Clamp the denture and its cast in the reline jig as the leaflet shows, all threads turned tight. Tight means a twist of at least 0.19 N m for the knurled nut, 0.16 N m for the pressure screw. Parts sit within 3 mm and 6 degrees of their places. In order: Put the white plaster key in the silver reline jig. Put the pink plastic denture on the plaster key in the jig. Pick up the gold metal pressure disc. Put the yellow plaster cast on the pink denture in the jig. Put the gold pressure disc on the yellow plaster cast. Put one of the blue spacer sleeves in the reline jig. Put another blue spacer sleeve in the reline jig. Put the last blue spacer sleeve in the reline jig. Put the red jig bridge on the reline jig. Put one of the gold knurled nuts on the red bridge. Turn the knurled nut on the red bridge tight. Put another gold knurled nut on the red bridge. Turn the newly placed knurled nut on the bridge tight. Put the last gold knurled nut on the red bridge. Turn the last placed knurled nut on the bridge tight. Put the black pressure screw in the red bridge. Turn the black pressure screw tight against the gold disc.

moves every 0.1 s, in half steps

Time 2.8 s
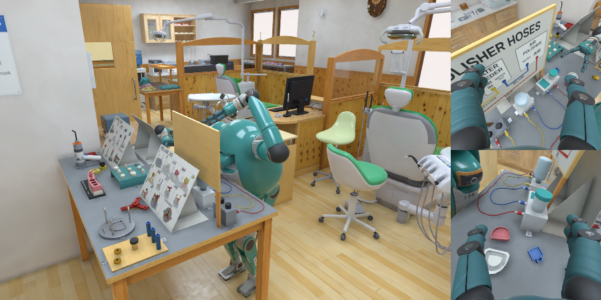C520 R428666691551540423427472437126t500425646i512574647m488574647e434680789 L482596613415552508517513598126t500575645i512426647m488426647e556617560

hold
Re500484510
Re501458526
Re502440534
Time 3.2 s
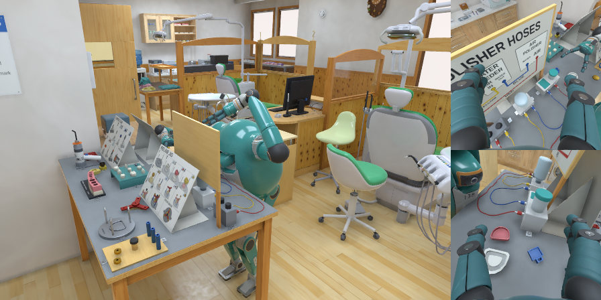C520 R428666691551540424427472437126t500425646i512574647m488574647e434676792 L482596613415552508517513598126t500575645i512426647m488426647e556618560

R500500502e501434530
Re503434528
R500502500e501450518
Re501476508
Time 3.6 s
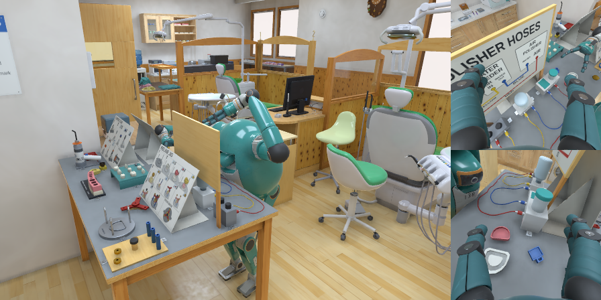C520 R428666691551540423427472437126t500425646i512574647m488574647e434663797 L482596613415552508517513598126t500575645i512426647m488426647e556618560

hold
hold
hold
hold
B496500500
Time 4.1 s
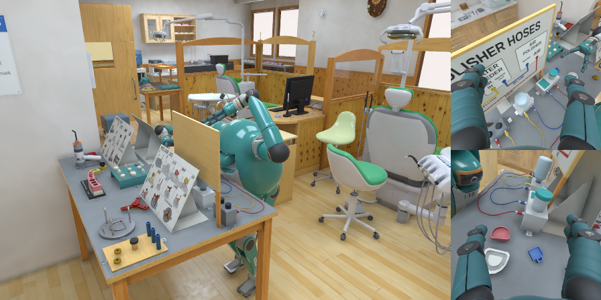C520 R428666691550540423427472437126t500425646i512574647m488574647e435662798 L482596613415552508517513598126t500575645i512426647m488426647e556617560

B485500500
B470500500
B456500501
B447500501
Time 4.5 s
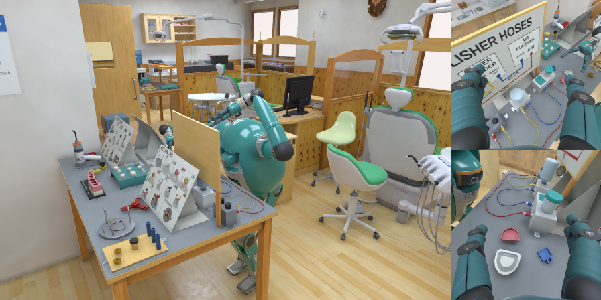C520 R436666697551540424427472437126t500425646i512574647m488574647e443662804 L491596620415552508517513598126t500575645i512426647m488426647e565617567

B443500501
B445500500
B453500500
B464500500
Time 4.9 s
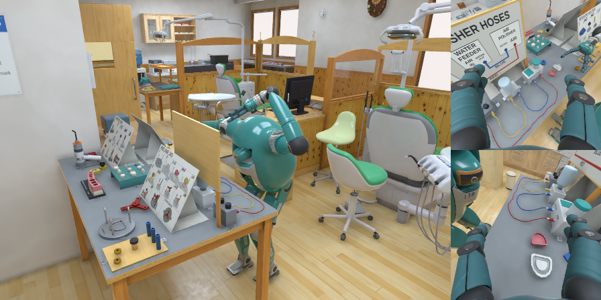C520 R456666712551540423428471437126t500425646i512574647m488574647e462662819 L511596635415551508517513598126t500575645i512426647m488426647e584617582

B479500501
hold
hold
R495502497
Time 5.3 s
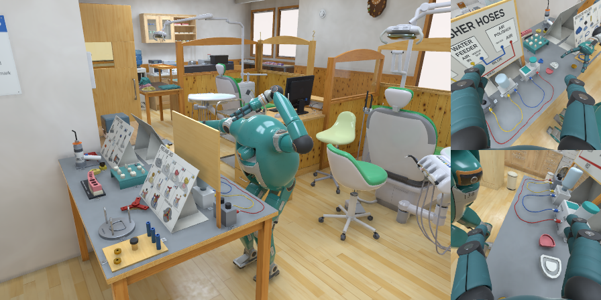C520 R460666715551540423427472437126t500425646i512574647m488574647e466662822 L514596638415552507516513598126t500575645i512426647m488426647e589617585

hold
hold
hold
hold
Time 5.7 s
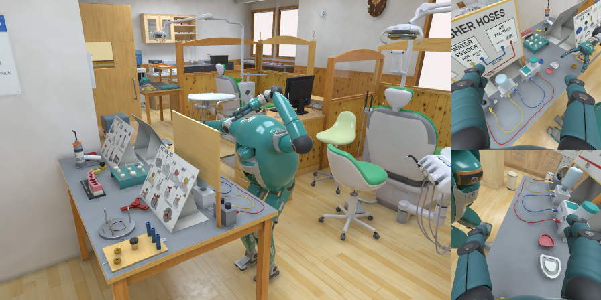C520 R460666715551540424428472437126t500425646i512574647m488574647e466662822 L514596638415551508516513598126t500575645i512426647m488426647e588617585

hold
R500490500e501512494 L502490502e500492502
R500470502498500502500e501520486 L505470505498500502500e505474505
R500452500e501508482 L507452505e510458508
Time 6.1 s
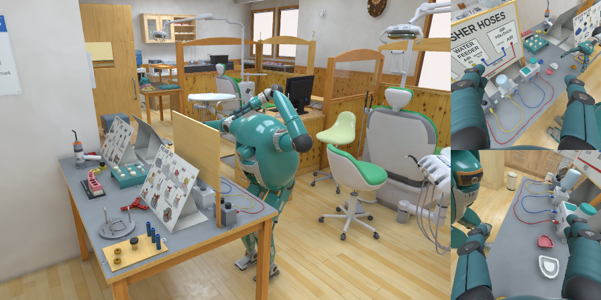C520 R459663715550540423428471437126t500425646i512574647m488574647e466665820 L515593638414551507516513598126t500575645i512426647m488426647e589615586

R502444500498500502500e500492480 L505446505498500502500e512450512
R502440500e501480482 L505442503e517446513
R500448500e501476486 L502448502e519450515
R500460500e504476487 L498460500e521460514
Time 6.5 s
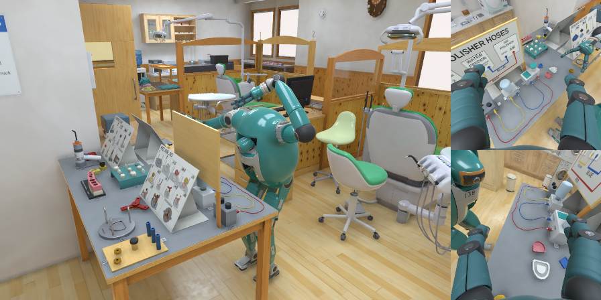C520 R460650715550539423428469438126t500425646i512574647m488574647e466661816 L516580639414550507516514598126t500575645i512426647m488426647e592603588

R500476498502500500500e508482486 L493476495502500498500e523472514
R498494498504500497500e510490488 L490494490e522486510
R498506498e507500493 L490508492502500498500
Re502506498
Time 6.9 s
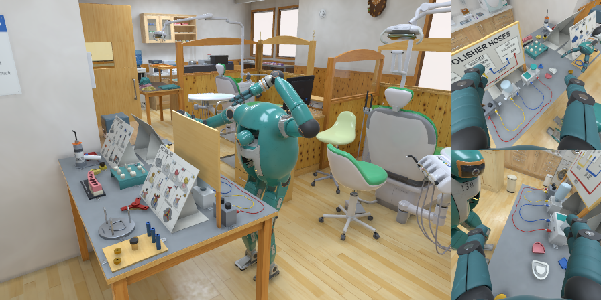C520 R460648715551540424428471437126t500425646i512574647m488574647e468659814 L514578638414551508516513598126t500575645i512426647m488426647e596600590

hold
L502494502500500500500
Rt500501500i500499500m500499500 Lt500499500i500501500m500501500
R495490493508508501500t500509500i500491500m500491500 L499508492502494498500t500491500i500509500m500509500
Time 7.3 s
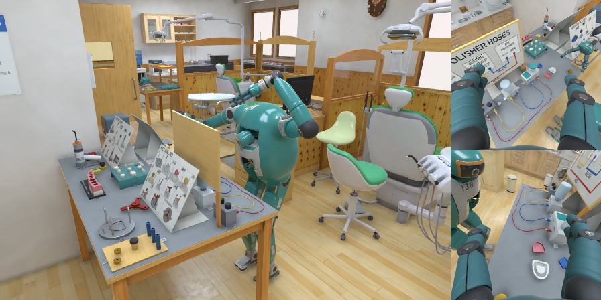C520 R460648715551540424428471437126t500425646i512574647m488574647e467659814 L514578637415552508517513598126t500575645i512426647m488426647e596600590

R485480483521522502500t500512500i500488500m500488500 L492528479503484495500t500488500i500512500m500512500
R472464469532542506500t500511500i500489500m500489500 L483552462507472493500t500489500i500511500m500511500
R461450456540564509500t500508499i500490499m500490499 L476574445510462490500t500491500i500511500m500511500
R464448458534566508500t500507500i500489500m500489500 L478572445511460492500t500493500i500511500m500511500
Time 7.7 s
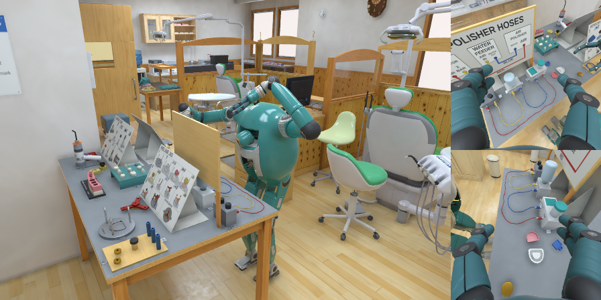C520 R453642709526559424412481456104t500438646i512560647m488560647e461639816 L510589629418556494498507600105t500562646i512440647m488440647e599602590

R471460467521554506500t500506500i500489500m500489500 L484556458508468497500t500494500i500511500m500511500
R477470474511544506500t500506500i500495500m500495500 L488542470506476497500t500494500i500504500m500504500
R479472475507540505500t500507500i500496500m500496500 L489538474504478497500t500494500i500504500m500504500
R477472476507542505500t500500501e487436476 L486542470504478499500t500501500i500501500m500501500e498504500
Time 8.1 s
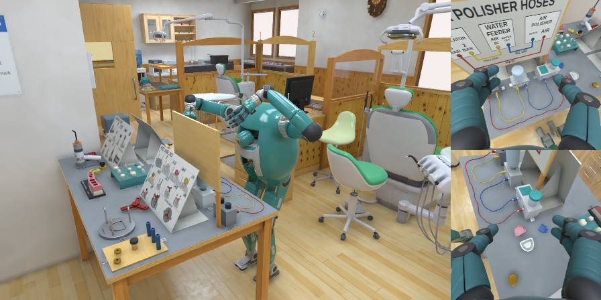C520 R447635702496569428403481487088t500446646i512551647m488551647e458615815 L507600621422559480477503597089t500554646i512448647m488448647e599605590

R472468471504550509500t500511501i500487500m500487500e465482452 L483550462504472501500t500495501i500509500m500509500e497516496
R469462463498560513500t500502500i500499500m500499500e440524419 L482558457505466503500t500499500i500502500m500502500
R468452457491564516500i500499500m500499500e434528394 L480558457505466505500i500501500m500501500
R468462459486562515500t500499499i500505500m500505500e443518389 L480568455505468503500t500486499i500509500m500509500
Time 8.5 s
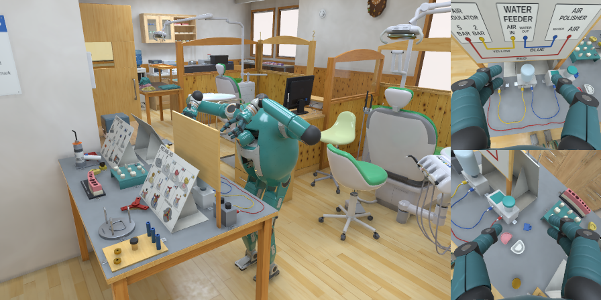C520 R440628695462568437407473527078t500450646i512546647m488546647e447616799 L503612612427559465455498589082t500552646i512453647m488453647e598609589

R473462464484552515500e460502404 L483552461503470506500t500498499i500498500m500498500
R481472475486536513500 L489536474501478506500
R489486486489522508500 L493524485501488504500
L497508494500494502500
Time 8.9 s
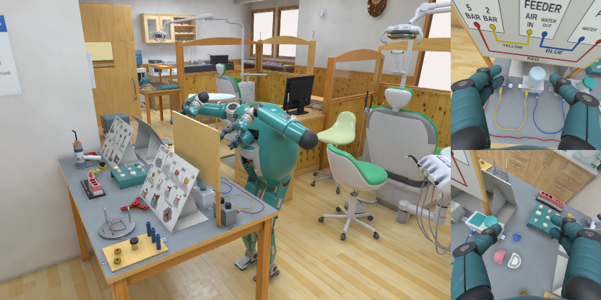C520 R435622689439558446422470555081t500450646i512548647m488548647e441617784 L501621605432557454441495581080t500549645i512452647m488452647e595614588

hold
R498500500500500500500
L500500500
R500500500
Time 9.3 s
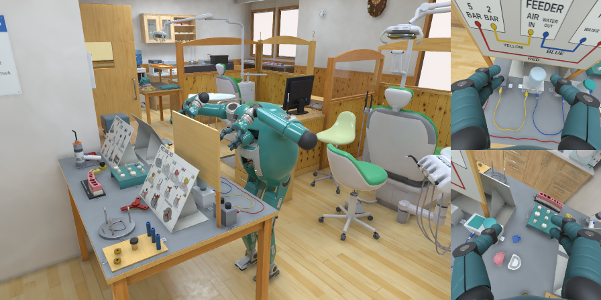C520 R434621689439557446423470556081t500450646i512548647m488548647e441617783 L501621605433557453440495580081t500550645i512451647m488451647e595614588

hold
B500500498
B500500491
B499501480
B498502468
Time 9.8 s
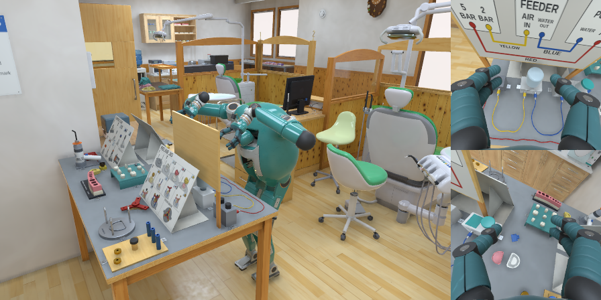C520 R434621692438557447424470557081t500450646i512548647m488548647e443617787 L499621606432557455442495581082t500550645i512451647m488451647e591614587

B497502457
B496503447
B495503438
B495503432
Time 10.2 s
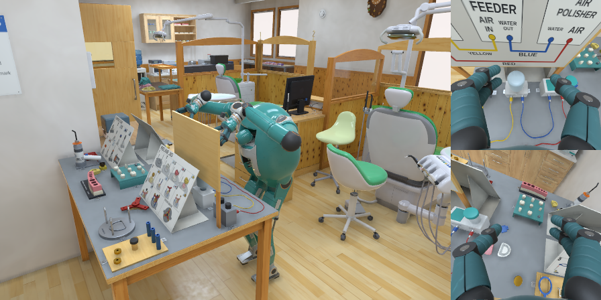C520 R433621713430557458434470569081t500450646i512548647m488548647e457617804 L483621618425558466456495590082t500550645i512451647m488451647e572614585

B495504427
B495504424
B495504422
B495504423
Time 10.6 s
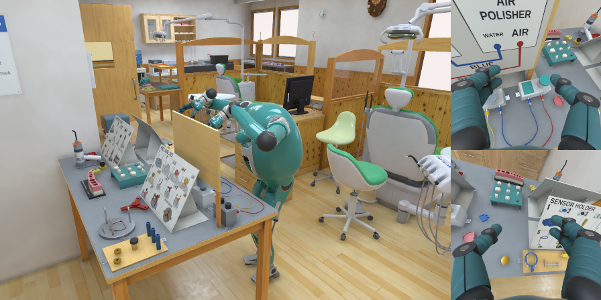C520 R437621743422557475451470582081t500450646i512548647m488548647e481617826 L464621639420558484477495597082t500550645i512451647m488451647e544614586

B494504426
B495504430
B496503436
B496503444
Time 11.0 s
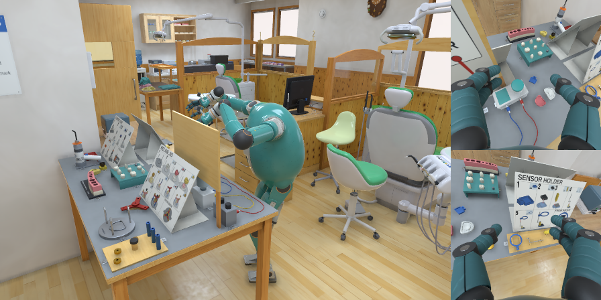C520 R446621767419557490468470590081t500450646i512548647m488548647e508617842 L453621659418557500496495600082t500550645i512451647m488451647e518614594

B496502454
B497502464
B499501476
B499501488
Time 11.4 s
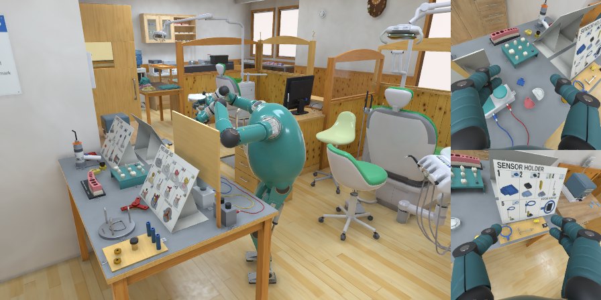C520 R455621782418557501480470593081t500450646i512548647m488548647e524617847 L447621675419557511510495599082t500550645i512451647m488451647e505614600

hold
hold
hold
hold
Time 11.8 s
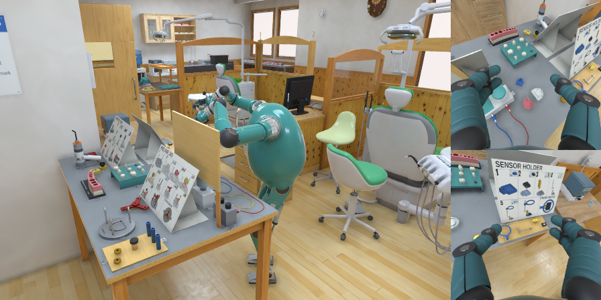C520 R456621783418557502481470593081t500450646i512548647m488548647e524617847 L447621676419557511510495599082t500550645i512451647m488451647e505614600

L498504502498500498500
L496520509492506491500
L491540518483512483500
L485564527473520473500
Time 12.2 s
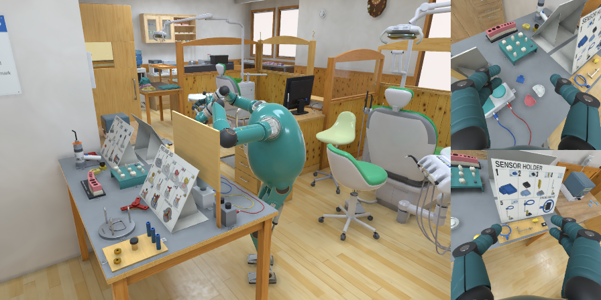C520 R456621783418557502481470593081t500450646i512548647m488548647e524617847 L447624677422562511513499599082t500550645i512451647m488451647e502615602

L479584539465528464500
L475594541464534458500
L477596541468536457500
L477596541470538457500
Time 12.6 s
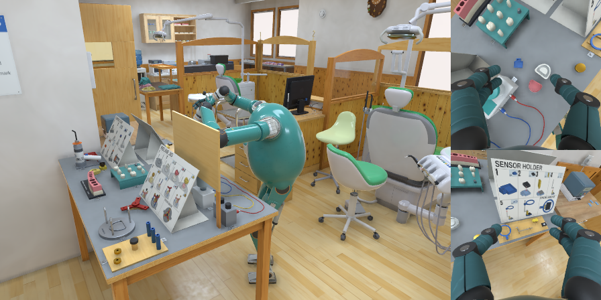C520 R455621783418557502481470593081t500450646i512548647m488548647e524617847 L442646686449585507540516590082t500550645i512451647m488451647e492619614

L477596543474540458500
L477598543478542457500
L477596541482542457500
L478582535487538462500
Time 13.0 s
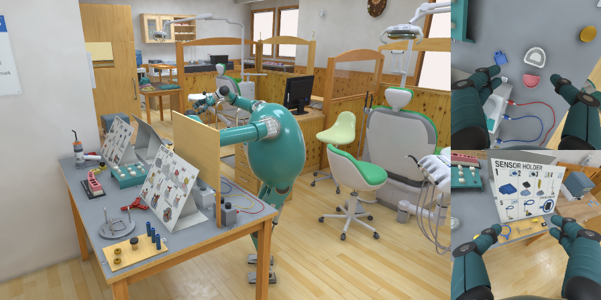C520 R455621783418557502481470593081t500450646i512548647m488548647e524617847 L438667695481598503571511570082t500550645i512451647m488451647e484625629

L483566528491532471500
L489548518494522481500
L494530511497514486500
L495514505
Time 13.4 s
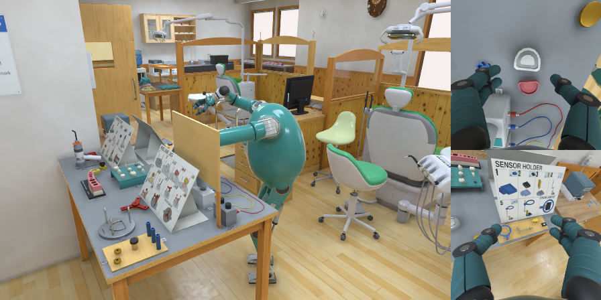C520 R455621783418557502481470593081t500450646i512548647m488548647e524617847 L436679699499600500583500555082t500550645i512451647m488451647e480629640

L498504502
hold
L500500500500500500500
L500500500
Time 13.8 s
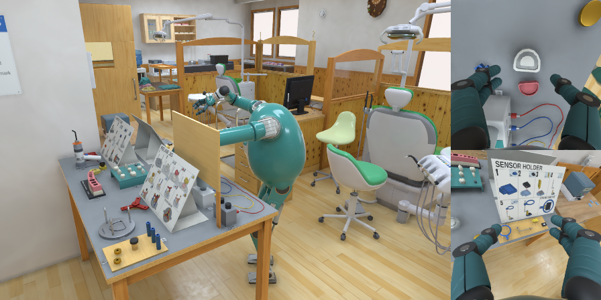C520 R456621783418557502481470593081t500450646i512548647m488548647e524617847 L435679700500600500584500555082t500550645i512451647m488451647e480629641

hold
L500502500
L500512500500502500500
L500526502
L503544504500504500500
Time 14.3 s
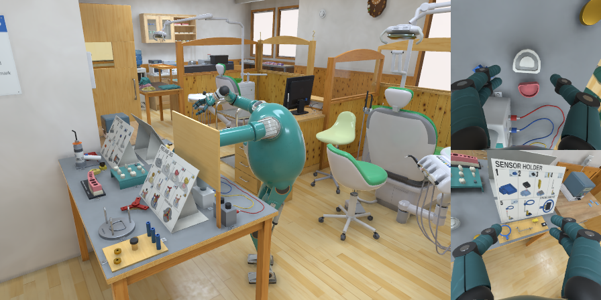C520 R456621783418557502481470593081t500450646i512548647m488548647e524617847 L435681700500600500584500554082t500550645i512451647m488451647e480630641

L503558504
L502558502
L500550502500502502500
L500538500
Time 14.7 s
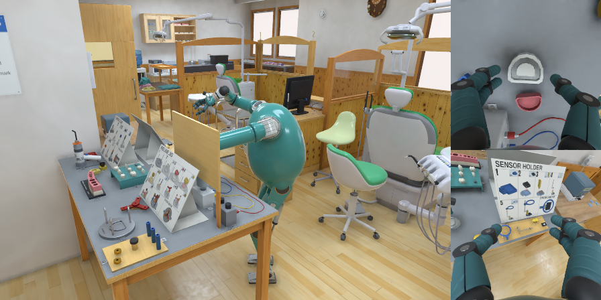C520 R455621783418557502481470593081t500450646i512548647m488548647e524617847 L436694700500600500585500552082t500550645i512451647m488451647e481636641

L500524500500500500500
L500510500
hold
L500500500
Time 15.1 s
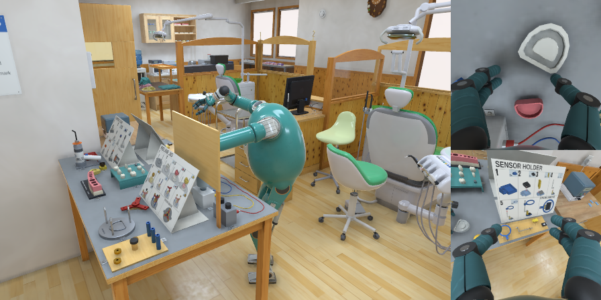C520 R455621783418557502481470593081t500450646i512548647m488548647e524617847 L436697700500600500585500552082t500550645i512451647m488451647e481638641

hold
L500496500
L500478500
L498454502500504500500
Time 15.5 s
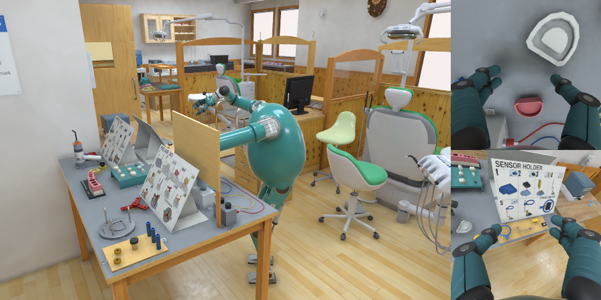C520 R455621783418557502481470593081t500450646i512548647m488548647e524617847 L436695700500600500585500552082t500550645i512451647m488451647e481637641

L499430518500518500500
L501420536500536500500
L499440551498550500500
L500472553498552498500
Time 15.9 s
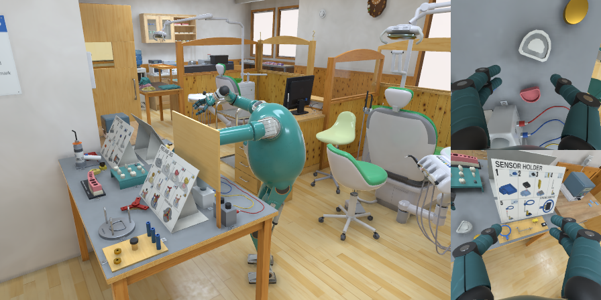C520 R456621783418557502481470593081t500450646i512548647m488548647e524617847 L436680707499600500595501531082t500550645i512451647m488451647e479629647

L502492542500542498500
L501494526500528500500
L500496512
L499500504500504500500
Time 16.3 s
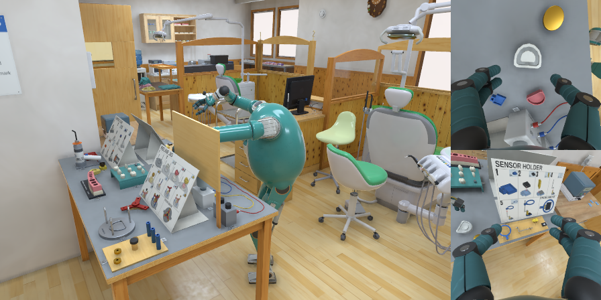C520 R455621783418557502481470593081t500450646i512548647m488548647e524617847 L436679714500600500600500509082t500550645i512451647m488451647e478627653

hold
hold
hold
L503512504
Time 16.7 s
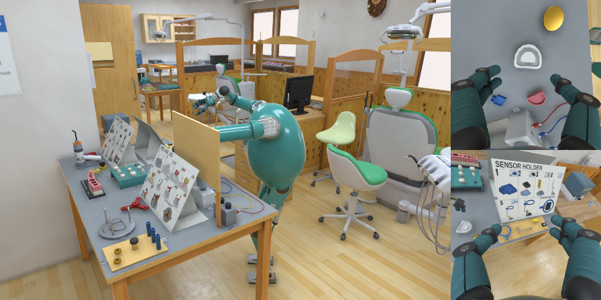C520 R455621783418557502481470593081t500450646i512548647m488548647e524617847 L436679714500600500600500508082t500550645i512451647m488451647e478627653

L504526509
L505544513502502500500
L505556513e505536507
L503558508e505538505
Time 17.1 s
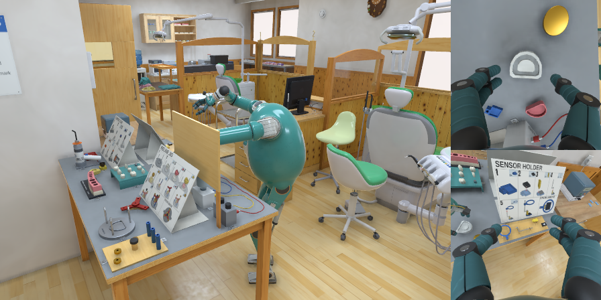C520 R455621783418557502481470593081t500450646i512548647m488548647e524617847 L437690717500600500600499507082t500550645i512451647m488451647e478632655

L503552504500500502500
L500540500
L500524500
hold
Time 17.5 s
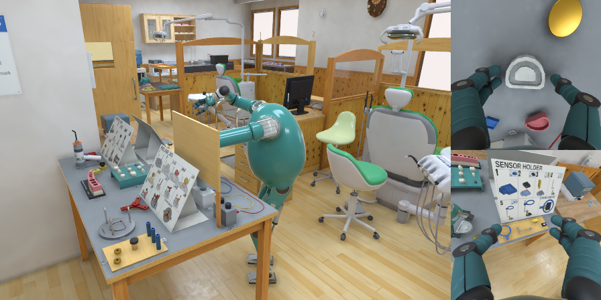C520 R456621783418557502481470593081t500450646i512548647m488548647e524617847 L437697717500600500600500507082t500550645i512451647m488451647e479637655

L500504500
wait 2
L500500498t500496500i500503500m500503500
L498500498500502500500t500488500i500511500m500511500
Lt500488500i500511500m500511500
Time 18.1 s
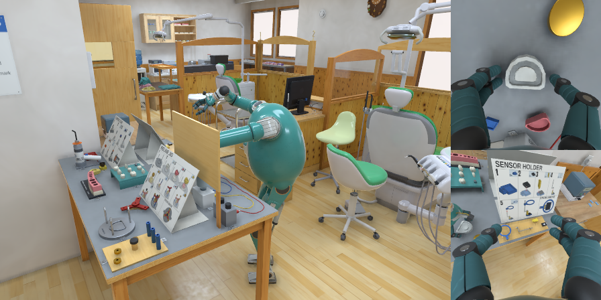C520 R456621783418557502481470593081t500450646i512548647m488548647e524617847 L436697716499600500600501507075t500547645i512454647m488454647e479637655

Li500511500m500511500
Lt500501500i500506500m500506500
Lt500497499i500502499m500504499
Lt500490499i500504499m500506499
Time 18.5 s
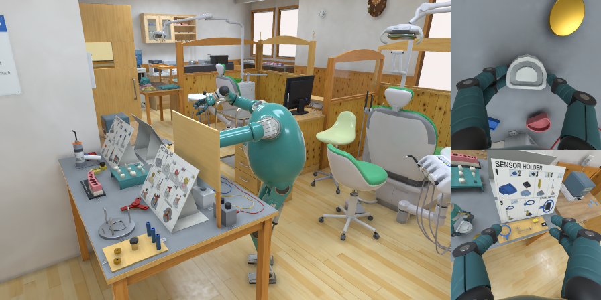C520 R455621783418557502481470593081t500450646i512548647m488548647e524617847 L436697717499600500600500506063t500542645i512463647m488461647e479637655

Lt500485498i500506499m500508499
hold
Lt500485498i500510499m500512499
Lm500513498
L500498500
R502494500 L500482500
